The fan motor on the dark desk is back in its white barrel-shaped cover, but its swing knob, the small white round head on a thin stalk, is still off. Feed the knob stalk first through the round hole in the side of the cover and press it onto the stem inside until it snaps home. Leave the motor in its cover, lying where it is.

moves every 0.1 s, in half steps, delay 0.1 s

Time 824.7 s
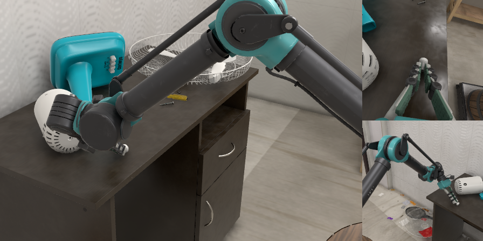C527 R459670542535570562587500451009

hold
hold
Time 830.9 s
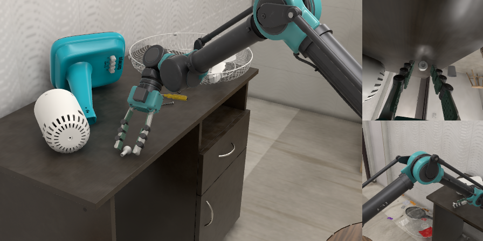C527 R466671548470571436591500458043

R500496498500500500460
hold
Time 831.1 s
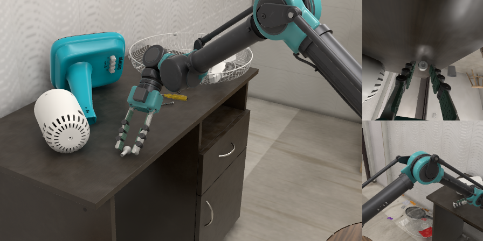C527 R466671548470571436591500458032

hold
hold
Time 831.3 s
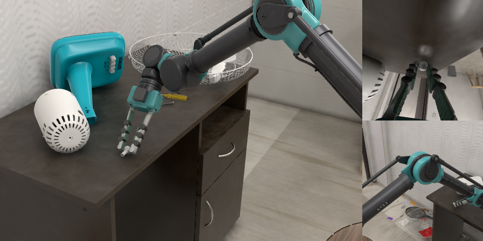C527 R466671548470571436591500458022

R500494498
R500484498
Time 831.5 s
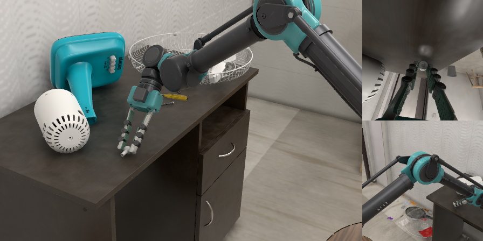C527 R466671548470571436591500458022

R500472498
R502458498
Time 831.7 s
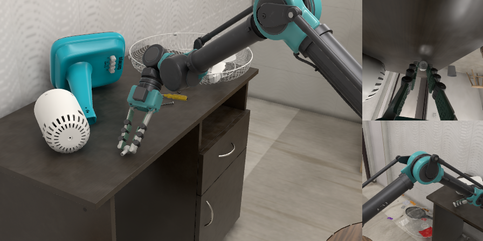C527 R466670548470571436591500458022

R503452496
R501466496
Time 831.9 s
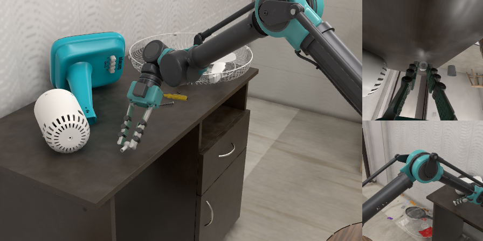C527 R466665548470571436591500458022

R500486498
hold
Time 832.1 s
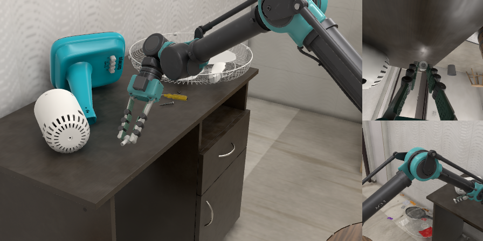C527 R466662548470571436591500458022

R500496498
R500494498502500500500
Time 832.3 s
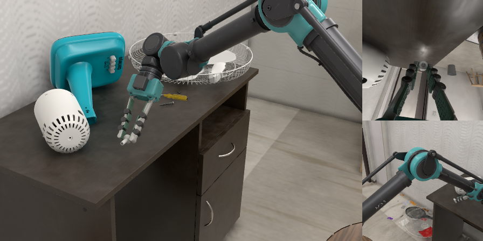C527 R466662548470571436591500458022

R498488498510502502500
R498480500518504504500
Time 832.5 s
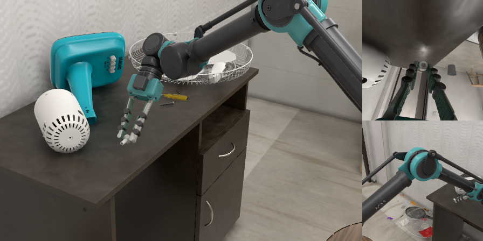C527 R466662548470571436591500458022

R493470503528504504500
R491464506536506505500
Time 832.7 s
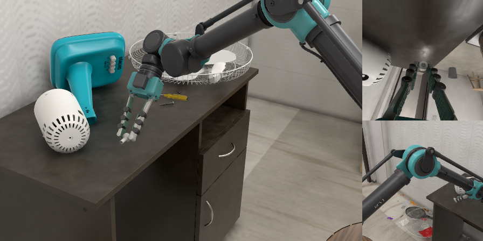C527 R466660548468574441590504457022

R489462506540506506500
R487460505539508508500
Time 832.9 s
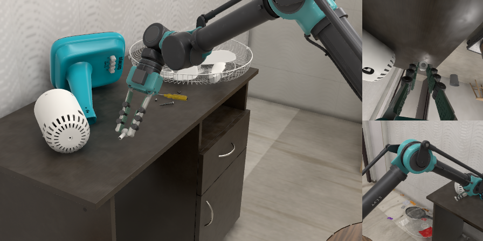C527 R465657549466580451589510456022

R484462507539508508500
R484462509540508506500
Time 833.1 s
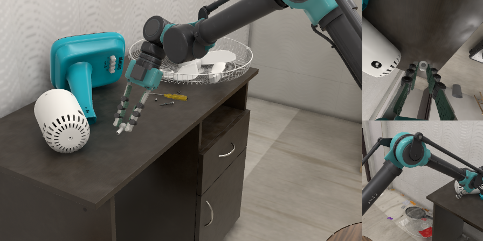C527 R463653550463585463588519456022

R482464510540506506500
R481464512540506506500
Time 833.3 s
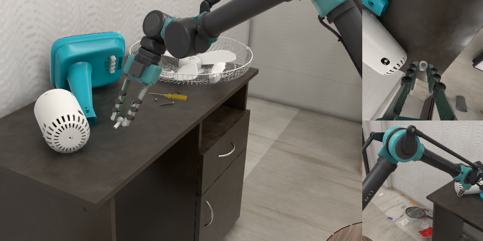C527 R461650551460589476586527457022

R479466512539508508500
R477468512539508508500
